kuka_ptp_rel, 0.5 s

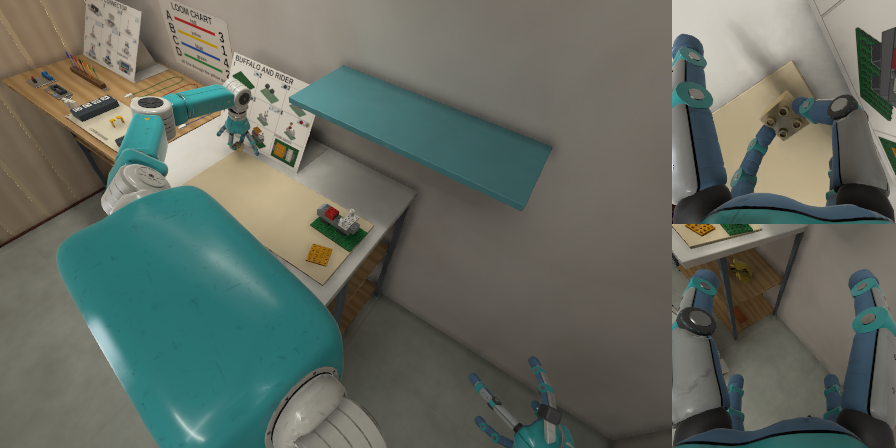R joints -11 43 53 126 107 -94 85, 302 -428 229, 57 65 -50, 50 -76 -42, 126, tips 0 -73 123, 72 0 123, 0 72 123, -72 0 123. L joints 52 75 -54 60 -100 83 17, 469 639 60, -6 16 -99, 94 35 0, 25, tips 0 19 122, 82 0 119, 0 -19 123, -80 0 120. Torso joints 403. Base. Camera -31 -290 827, 49 41 -76, 70 -71 7

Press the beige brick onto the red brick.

L: PTP_REL {A1 -6.89, A2 10.27, A3 2.43, A4 33.38, A5 -5.96, A6 -11.85, A7 8.21}
L: GRIP(10.3)
L: SET_index({index_x -1.1, index_y 0.0, index_z 0.8})
L: SET_ring({ring_x 3.0, ring_y 0.0, ring_z 1.1})
